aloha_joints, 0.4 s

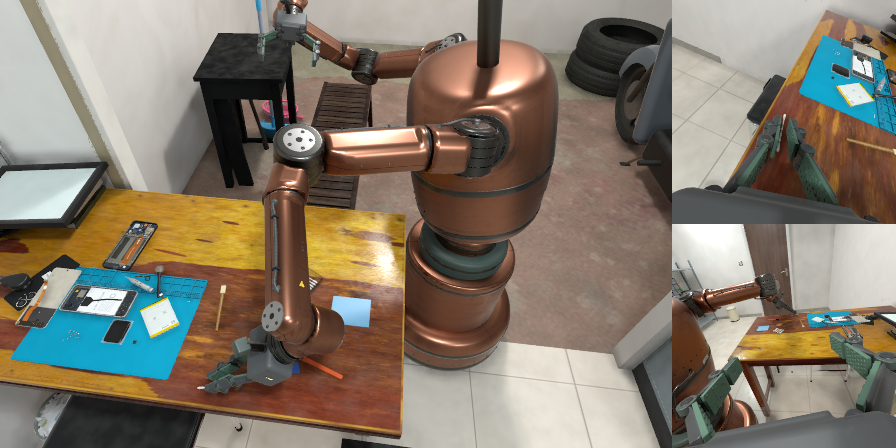R joints 59 45 -5 84 -59 90 -61, 604 -125 291, -12 96 -27, 98 15 13, 138. L joints 103 34 117 92 -45 -84 80, 592 709 34, 75 15 -65, 19 -98 0, 13. Torso joints 210. Camera 317 1023 842, 9 -68 -72, -99 -13 0
[1.802, 0.592, 2.042, 1.605, -0.788, -1.470, 1.397, 0.10, 1.022, 0.791, -0.086, 1.463, -1.025, 1.575, -1.056, 1.00, 0.210]

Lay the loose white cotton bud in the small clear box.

[1.784, 0.591, 2.059, 1.600, -0.771, -1.463, 1.387, 0.10, 1.022, 0.791, -0.086, 1.463, -1.025, 1.575, -1.056, 1.00, 0.210]
